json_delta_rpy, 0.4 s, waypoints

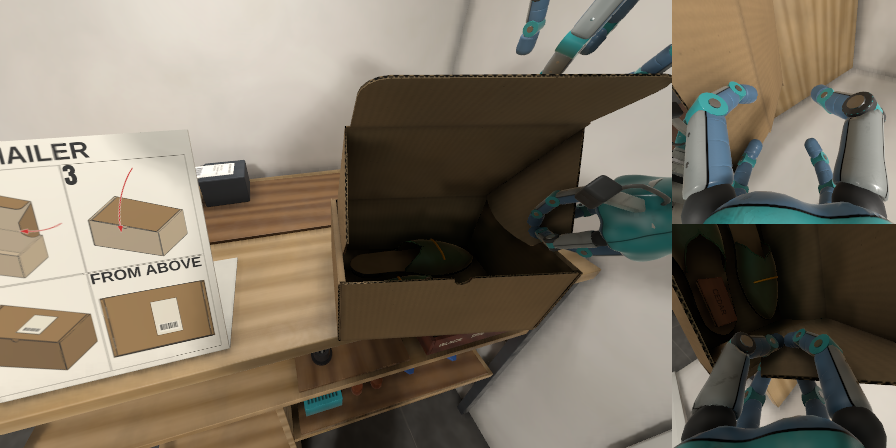R 509 -109 956, 54 51 -66, 82 -51 28, 3, tips 0 -9 122, 10 0 123, 0 7 122, -8 0 123. L 509 -55 1140, 48 16 -86, 34 87 35, 73, tips 0 42 124, 42 0 123, 0 -44 123, -42 0 123. Base. Head 24 36. Camera 156 36 1153, 74 33 -59, 41 -91 0

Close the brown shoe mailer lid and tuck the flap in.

{"right": {"position": {"x": 2.0, "y": 0.4, "z": 3.5}, "rotation": {"roll": 0.7, "pitch": 0.0, "yaw": 0.1}, "grip": 0.00, "thumb": {"thumb_x": 0.0, "thumb_y": 20.3, "thumb_z": -14.5}, "index": {"index_x": -31.2, "index_y": 4.0, "index_z": -25.1}, "middle": {"middle_x": -1.0, "middle_y": -25.1, "middle_z": -19.1}, "ring": {"ring_x": 27.0, "ring_y": 3.0, "ring_z": -20.1}}, "left": {"position": {"x": -8.5, "y": 0.4, "z": -11.7}, "rotation": {"roll": -1.3, "pitch": 4.2, "yaw": -0.6}, "grip": 0.60, "thumb": {"thumb_x": 0.0, "thumb_y": 0.2, "thumb_z": 0.0}, "index": {"index_x": 0.4, "index_y": 0.0, "index_z": 0.0}, "middle": {"middle_x": 0.0, "middle_y": -3.6, "middle_z": 0.0}, "ring": {"ring_x": -0.3, "ring_y": 0.0, "ring_z": 0.0}}}
